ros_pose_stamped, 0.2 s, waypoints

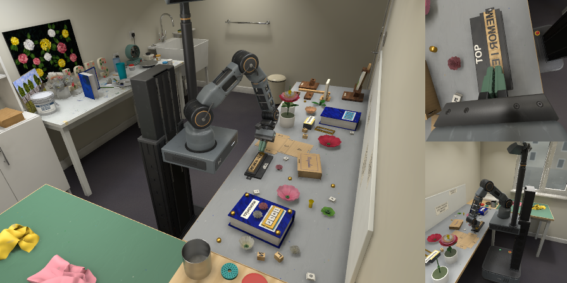R 318 176 862, -2 -67 -74, -100 3 -1, 2. Base. Camera 653 -1017 1677, -39 76 -53, 90 43 -5
pose: {position: {x: 0.3179, y: 0.1764, z: 0.8625}, orientation: {x: 0.649, y: -0.672, z: 0.251, w: 0.256}}
gripper: {position: 0.0020}
base: {forward: 0.0000, left: 0.0000, turn_left: 0.000}

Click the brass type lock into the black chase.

pose: {position: {x: 0.3171, y: 0.1835, z: 0.9095}, orientation: {x: 0.649, y: -0.673, z: 0.248, w: 0.253}}
gripper: {position: 0.0421}
